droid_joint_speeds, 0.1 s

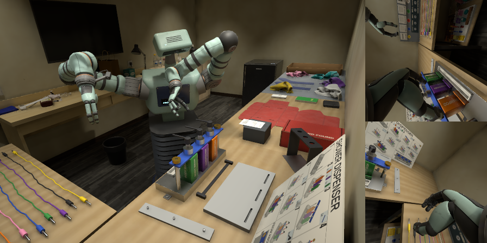R joints 121 92 -83 99 119 -83 55, 573 -328 280, 0 0 -100, 100 9 0, 36, tips 13 15 104, 20 63 106, 5 64 105. L joints 147 40 -96 131 101 -98 98, 422 2 207, 46 48 -75, -72 70 1, 45, tips 13 0 104, 12 -78 105, 5 -37 62. Torso joints 147. Base. Camera 1297 -126 544, -91 13 -40, 17 98 -6

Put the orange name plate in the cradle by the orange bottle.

[0.00, 0.00, 0.00, 0.00, 0.00, 0.00, 0.00, 0.55, 0.000, 0.000, 0.000, 0.000, 0.000, 0.000, 0.000, 0.000, 0.000, 0.12, -0.01, 0.06, -0.01, 0.16, -0.01, 0.00, 0.44, 0.000, 0.000, 0.000, 0.000, 0.000, 0.000, 0.000, 0.000, 0.000, 0.000, 0.000, 0.000, 0.00]
